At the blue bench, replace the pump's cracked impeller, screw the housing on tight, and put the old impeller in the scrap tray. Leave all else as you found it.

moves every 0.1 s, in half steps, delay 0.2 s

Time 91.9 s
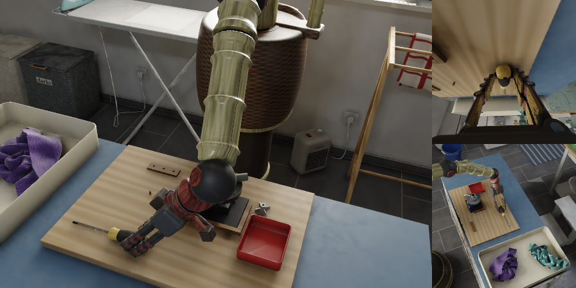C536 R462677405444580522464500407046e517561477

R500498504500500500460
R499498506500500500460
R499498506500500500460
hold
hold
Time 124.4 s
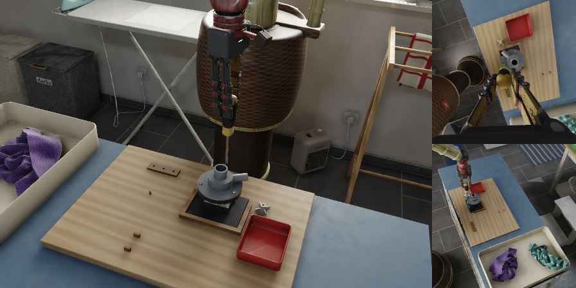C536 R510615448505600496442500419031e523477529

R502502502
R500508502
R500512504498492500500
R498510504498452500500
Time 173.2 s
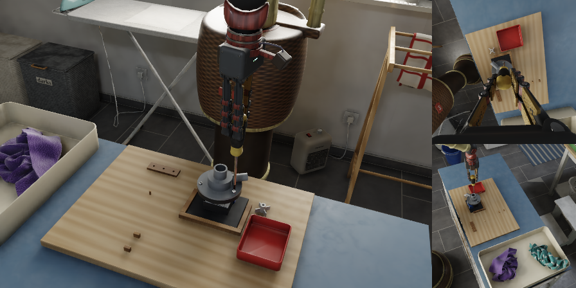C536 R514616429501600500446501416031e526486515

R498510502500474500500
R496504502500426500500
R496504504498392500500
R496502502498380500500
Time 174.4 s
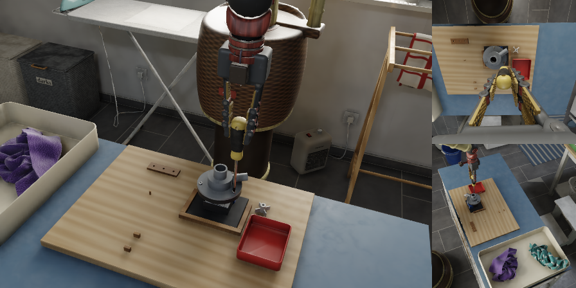C536 R515617427500600501600500500031e526489513

R505502509498378500500
R505502511498380500500
R509502511500380502500
R507502511500378502500
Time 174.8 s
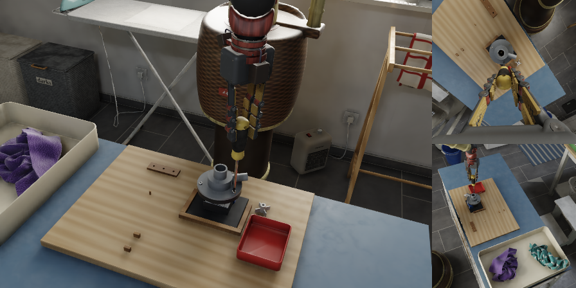C536 R516617428500600500562500578031e527488514

R503502512500378500500
R499502510502378498500
R495502512502380498500
R497502514500380500500
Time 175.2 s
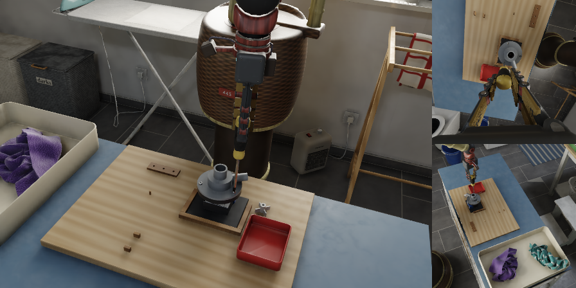C536 R517617429499600499477500597031e527487515

R495504512500380500500
R497504508502378502500
R493504505502406500500
R495504508500454500500
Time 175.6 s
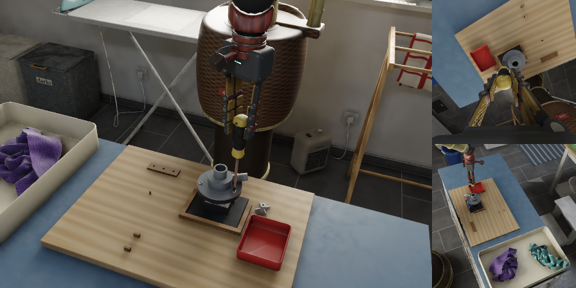C536 R516617430500600499415501553031e527487516

R497504506500486500500
hold
hold
R500492504
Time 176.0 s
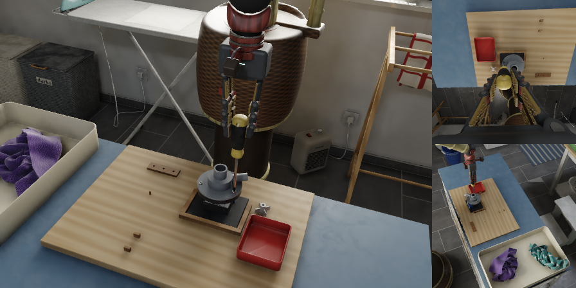C536 R516617430501600499406501534031e526487516

R502482502502508502500
R500480502502550500500
R502488502500594500500
R502494500500616500500
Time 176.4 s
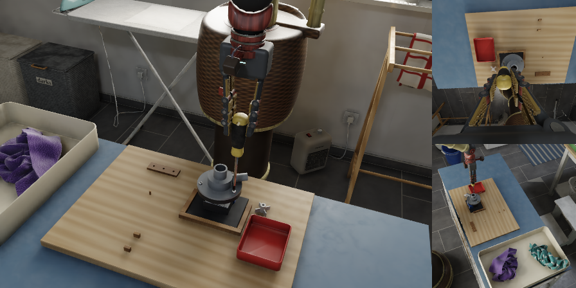C536 R516615430500600500418500557031e527486516

R502494500500620500500
R502496498500620500500
R500496498500618500500
R498496498500618500500
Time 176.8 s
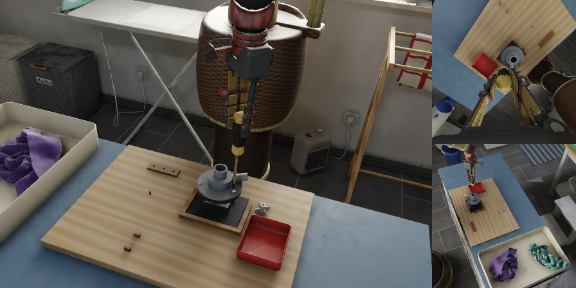C536 R516615429500600500481500598031e527486516

R496496498500620500500
R496496500500620500500
R496496502500620500500
R496496502500620500500
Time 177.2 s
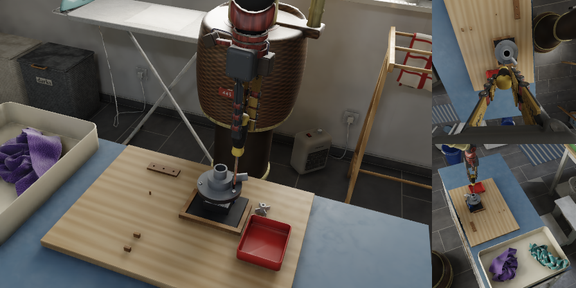C536 R516615428500600501573500568031e527487515

R496496504500620500500
R496496504500620500500
R496496504500620500500
R496496504500618500500
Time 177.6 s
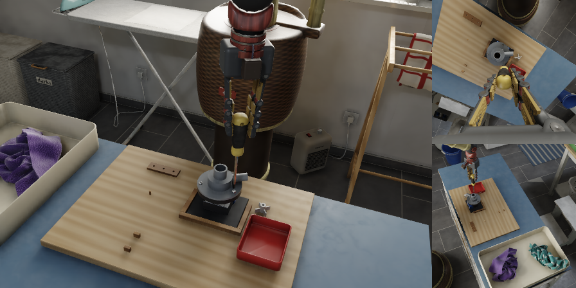C536 R515615428500600501600500496031e526487515

R495496506500618500500
R495496508500620500500
R497496508500620500500
R497496506500620500500
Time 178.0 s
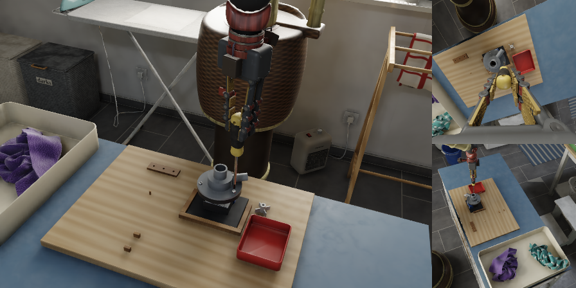C536 R514615428500600501550500414031e526487515

R497494506500620500500
R499494506500620500500
R499496506500612500500
R499496508498570500500
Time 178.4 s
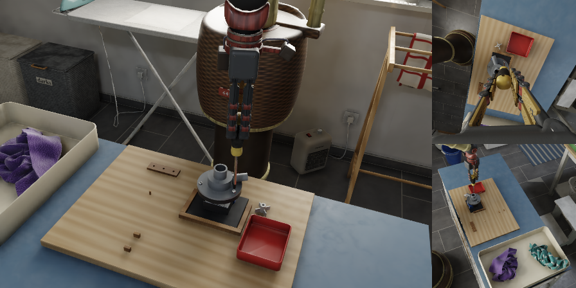C536 R514615429501600500474501403031e526487515

Re497496486
R498494504500504500500
hold
R500498502
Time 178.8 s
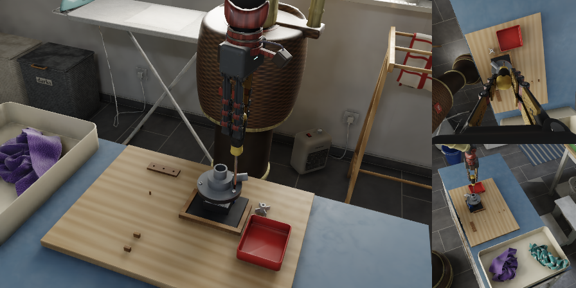C536 R514615429501600500446500416031e526486516

hold
R500496504
R498500504
R498512504
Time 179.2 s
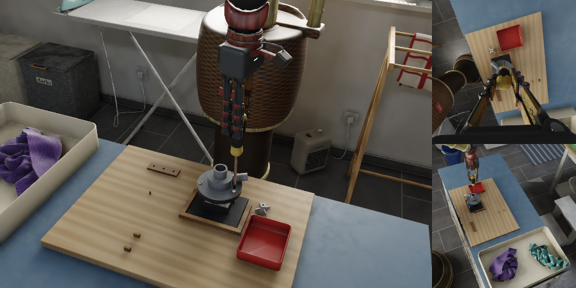C536 R514615429501600500446500416031e526486515

R498516502500474500500
R498508500500426500500
R496504502498392500500
R498502502498380500500
